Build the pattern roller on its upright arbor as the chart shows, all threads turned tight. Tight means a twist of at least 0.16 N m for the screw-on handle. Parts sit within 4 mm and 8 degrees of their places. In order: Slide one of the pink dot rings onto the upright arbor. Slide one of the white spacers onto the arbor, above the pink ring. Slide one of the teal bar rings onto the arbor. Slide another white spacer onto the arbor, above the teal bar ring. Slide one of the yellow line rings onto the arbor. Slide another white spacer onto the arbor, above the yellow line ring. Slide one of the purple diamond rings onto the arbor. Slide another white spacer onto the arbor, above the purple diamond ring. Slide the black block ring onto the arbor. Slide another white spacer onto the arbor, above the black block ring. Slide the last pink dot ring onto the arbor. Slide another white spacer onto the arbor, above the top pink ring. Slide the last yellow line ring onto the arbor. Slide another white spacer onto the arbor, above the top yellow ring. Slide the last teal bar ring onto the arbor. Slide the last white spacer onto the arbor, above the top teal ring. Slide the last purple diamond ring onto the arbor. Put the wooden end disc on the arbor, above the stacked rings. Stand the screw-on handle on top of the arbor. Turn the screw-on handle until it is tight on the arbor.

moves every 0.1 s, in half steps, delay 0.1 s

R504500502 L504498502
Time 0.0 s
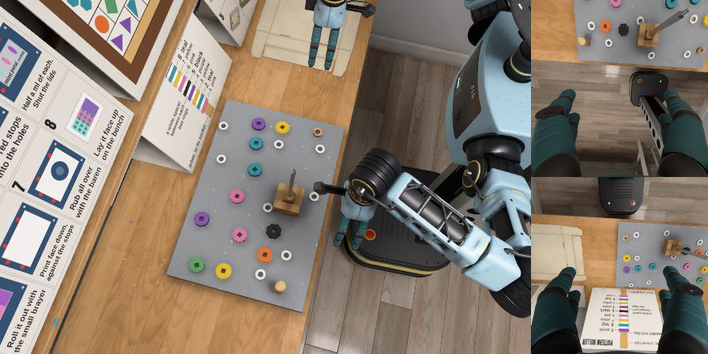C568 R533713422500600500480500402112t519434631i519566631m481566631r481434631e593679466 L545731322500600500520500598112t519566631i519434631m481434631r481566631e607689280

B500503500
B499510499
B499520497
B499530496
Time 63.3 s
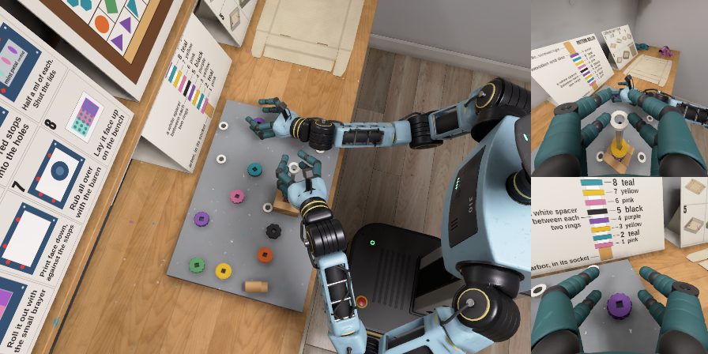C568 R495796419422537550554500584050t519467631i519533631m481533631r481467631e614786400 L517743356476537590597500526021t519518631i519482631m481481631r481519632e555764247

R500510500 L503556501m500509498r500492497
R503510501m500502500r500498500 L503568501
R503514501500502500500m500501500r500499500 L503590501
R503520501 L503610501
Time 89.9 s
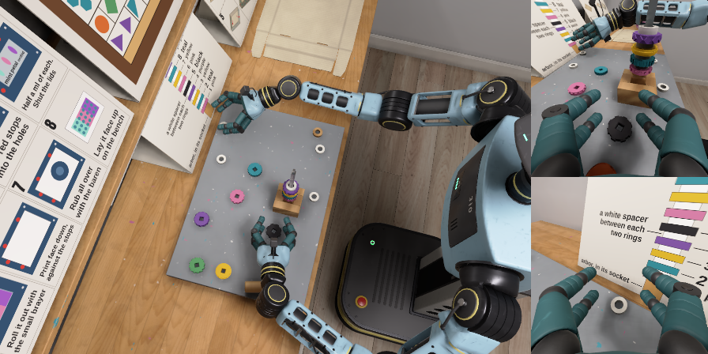C568 R468796417410537476474500597060t519462631i519538631m481538631r481462631e591770408 L506796334504538593600500496049t519533631i519468631m481467631r481532631e568772240

L504534502
L503538501
L504534500
L504528500
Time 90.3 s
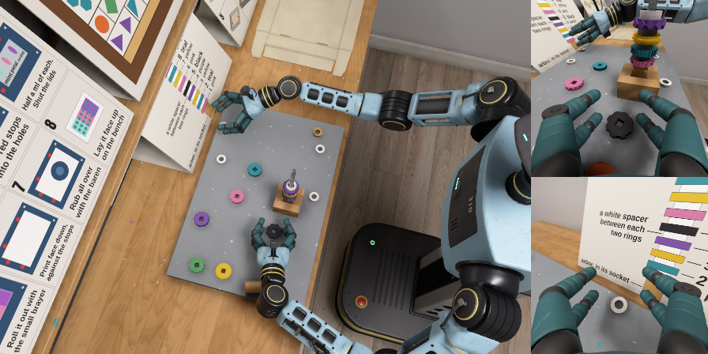C568 R468796417410537476474500597060t519462631i519538631m481538631r481462631e591770408 L506802334504537593600500496049t519533631i519468631m481467631r481532631e568773242

hold
L503508501
hold
hold
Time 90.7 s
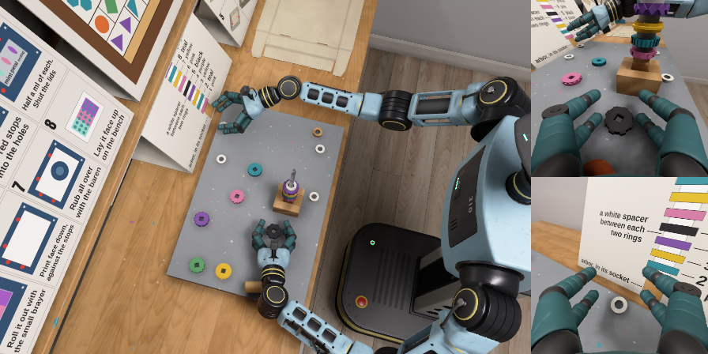C568 R468796417410537476474500597060t519462631i519538631m481538631r481462631e591770408 L507804334504537593600500496049t519533631i519468631m481467631r481532631e569774243

hold
hold
hold
L500500500
hold
hold
L500500500
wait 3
L502500499t500495500i500505500m500505500r500495500
L503500498
Lt500495500i500505500r500495500
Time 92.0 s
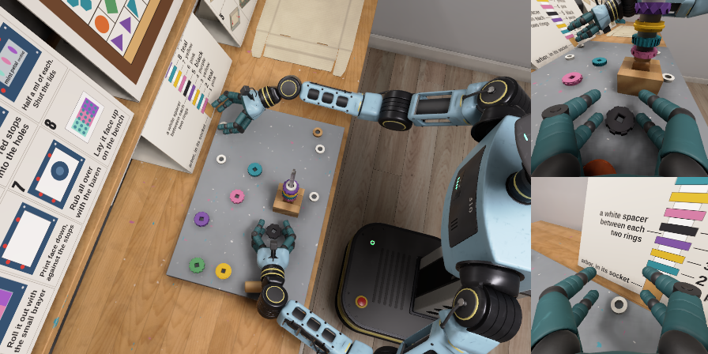C568 R468796417410537476474500597060t519462631i519538631m481538631r481462631e591770408 L506804334504537593600500496045t519530631i519469631m481469631r481530631e569774243

Lt500496500i500505500m500505500r500496500
Lt500494498i500509498m500509498r500491498
L503496501t500489497i500517495m500519495r500482495
L503480501500500500500t500487496i500520493m500524493r500478493
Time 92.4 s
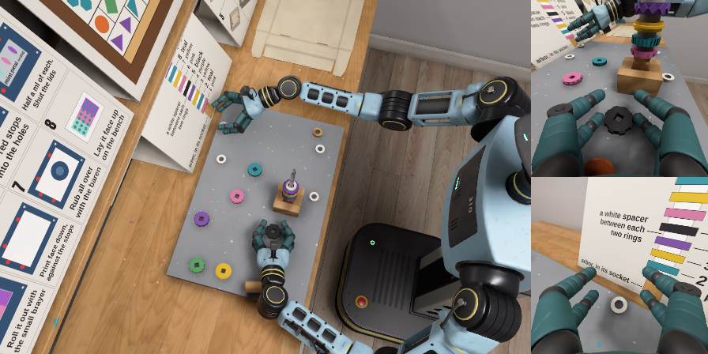C568 R468796417410537476474500597060t519462631i519538631m481538631r481462631e591770408 L506804334504537593600500496031t519524630i519477631m481471631r481526631e569774243

L503454501t500503501i500496501m500504500r500499500
L503422498500496500500
L506394499500492500500m500504500
L508376498500488500500i500493502r500498500
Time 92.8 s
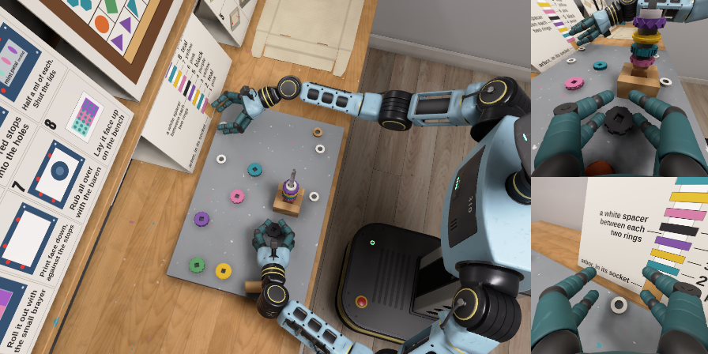C568 R468796417410537476474500597060t519462631i519538631m481538631r481462631e591770408 L506797334503538593600500497028t519523630i519479630m481472631r481527631e568772239

L511366498500486500500m500506500r500497500e489458455
L512362500501484502500m500506499e486452455
L514360501503484501500m500506499r500496499
L518358503503482501500r500495499
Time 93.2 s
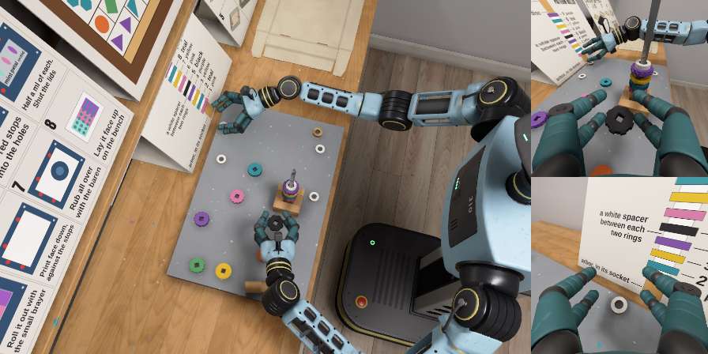C568 R468796417410537476474500597060t519462631i519538631m481538631r481462631e591770408 L507777334495538592600500505034t519525631i519475631m481473632r481528632e567764232

L519358505502482499500m500506498r500494499
L521358511500482500500r500493499
L522362517500482500500m500506498
L524368532500484500500m500507499r500492499
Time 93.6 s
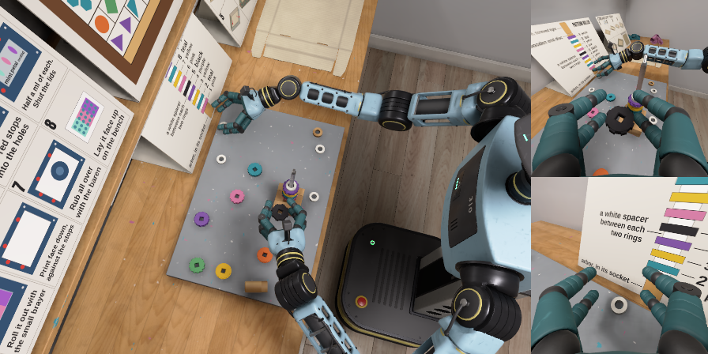C568 R468796417410537476474500597060t519462631i519538631m481538631r481462631e591770408 L509755335486538591599500515034t519525631i519475631m481473631r481528632e563757228

L527382551503484501500
L529420578503488501500r500491498
L532464598503492501500m500508498
L531498596r500491498
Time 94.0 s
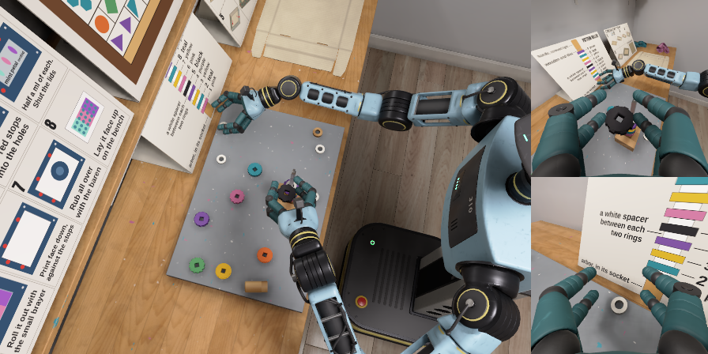C568 R468796417410537476474500597060t519462631i519538631m481538631r481462631e591770408 L513738343478538590597500523034t519525631i519475631m481473632r481527632e555754235

L530516583m500509498r500491498
L522516555r500490498
hold
Lm500510498r500490497
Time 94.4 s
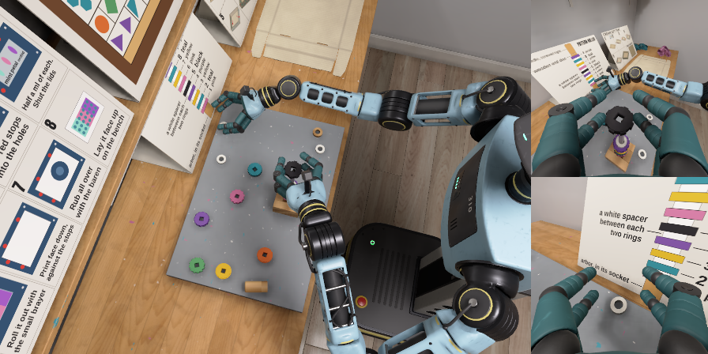C568 R468796417410537476474500597060t519462631i519538631m481538631r481462631e591770408 L516740355477537590597500524034t519525631i519475631m481473631r481527632e551756243

Lr500489497
hold
Lm500511497
Rt500506500i500494500m500494500r500506500 L503502501500498500500r500489497
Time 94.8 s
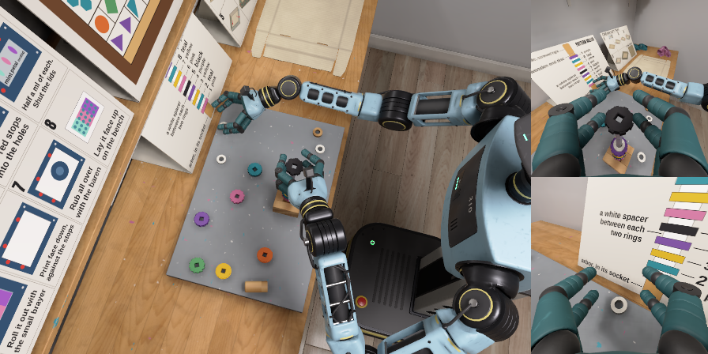C568 R468796417410537476474500597060t519462631i519538631m481538631r481462631e591770408 L517740356477537590597500524034t519525631i519475631m481473631r481527631e551757243

R503502498t500512500i500488500m500488500r500512500 L503510501500496500500m500512497
R503504498t500512500i500488500m500488500r500512500 L503520501500492500500r500488497
R503506498t500503499i500495499m500495499r500505499 L503532501
R502508499t500511497i500483496m500483496r500517496 L504540500m500513497
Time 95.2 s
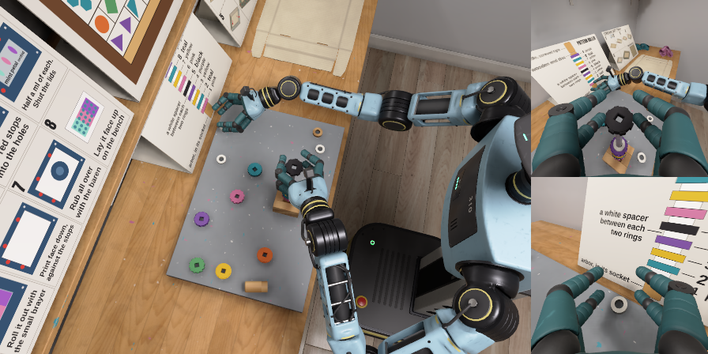C568 R468797417410537476474500597038t519473631i519527631m481527631r481472631e591770407 L517743356475537589596500527034t519525631i519475631m481473631r481527631e552758243

R502508499t500503499i500495499m500496499r500505499 L502546499r500487497
R502506499t500510498i500486496m500487497r500514496 L502554499
R503506498t500497502i500505502m500505502r500495502 L502570499m500514497
R504506500 L502588499
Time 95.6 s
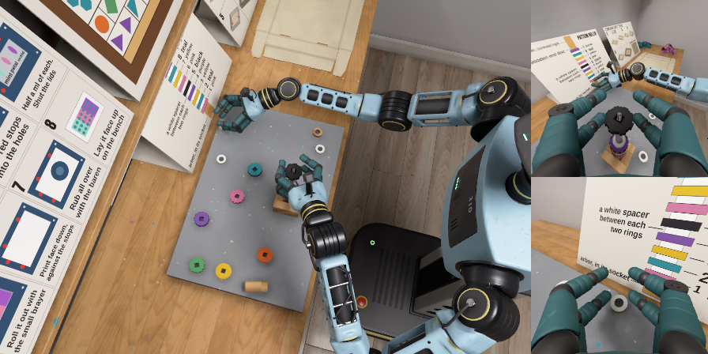C568 R468798417410537476474500597021t519480629i519517629m481518629r481482629e591770407 L517751356474537589596500528034t519525631i519475631m481473631r481527631e556761241

R504512500 L502594499m500514496r500486497
R504516500r500496501 L504592500m500515496
R502522499 L502574499
R502522499 L504556500
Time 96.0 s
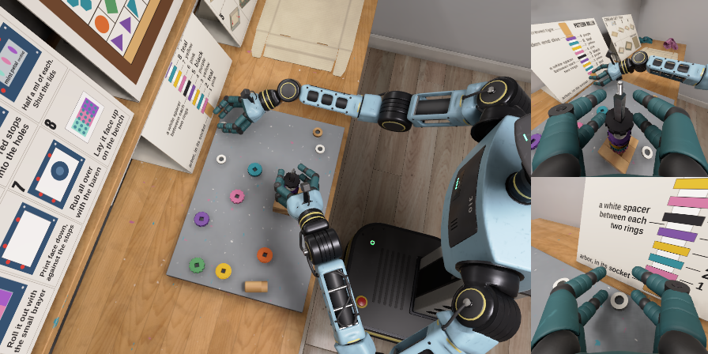C568 R468801417410537476474500597033t519475631i519524631m481524631r481475631e590770407 L517765356474537589596500528034t519525631i519475631m481473631r481527631e561765240

R502520499 L503532501m500515496r500485496
R503516501 L503516501
Lm500516496r500484496
hold
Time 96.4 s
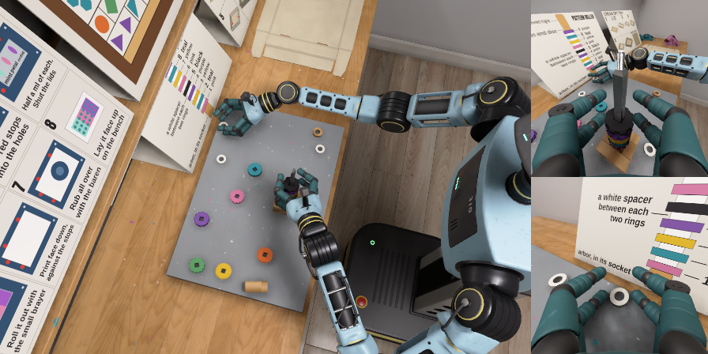C568 R468804417410537476474500597033t519475631i519525631m481525631r481475631e590769406 L517769356474537589596500528034t519525631i519475631m481473631r481527631e562766239

hold
Lr500484496
Lm500517496r500483496
Lm500517495
Rt500506500i500494500m500495500r500505500 Lt500507501i500493500m500511497r500490497
R503502498 Lt500511501i500489500m500505498r500495498
Rr500506500 L501500502t500510500m500504498r500497498
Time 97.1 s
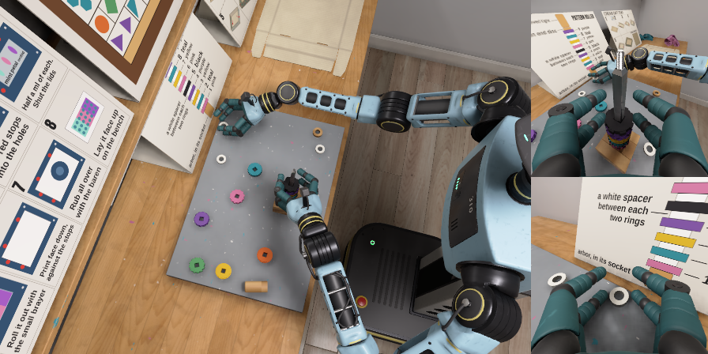C568 R468804417410537476474500597028t519478631i519522631m481523631r481475631e589769406 L517769356474537589596500528040t519528631i519472631m481473631r481527631e562766239

R503502498i500498499m500499500r500503499 Lm500502498r500499498
Rt500505499i500493498m500494499r500509498 L501498497m500501499r500500499
Rt500501500i500499500m500498500r500505499 L508488474m500500499r500501499e504482472
Rr500506499 L516478443500498500500m500498500r500502500e515466441
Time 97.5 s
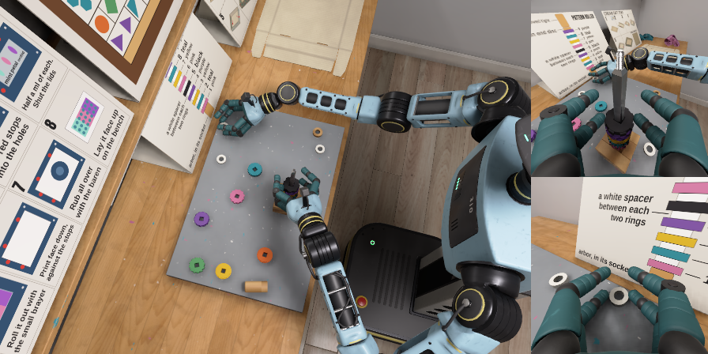C568 R468804416410537476474500597018t519483631i519517630m481519631r481477631e590769406 L517769356474537589596500528055t519536631i519465631m481472630r481528630e562766239

Rt500498500r500506499 L523468408500494500500m500497500r500503500
R503498501r500507499 L523466385500490500500m500495501r500505501
R504480500i500501500r500508499 L509468374500486500500m500494501r500506501
R505458497r500508499 L487476379500484500500m500495501
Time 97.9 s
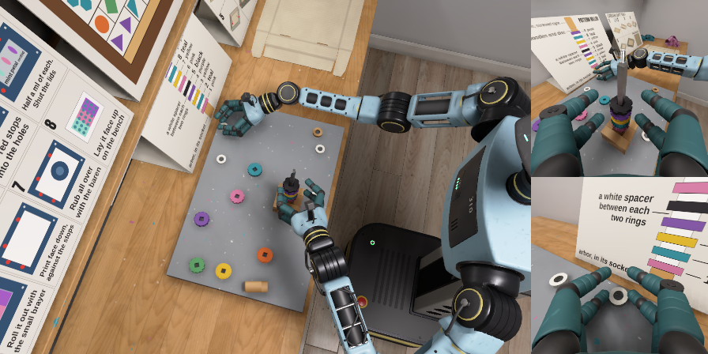C568 R469804416410537476474500597020t519482631i519518631m481519631r481479631e590770406 L519765342471537588595500532056t519536631i519464631m481469630r481532630e568756223

R510424486 L449496417500480500500
R519400474m500497500 L416516463500478500500m500498500
R528386457 L397538512500476500500
R535380446m500495499 L393552547500474500500
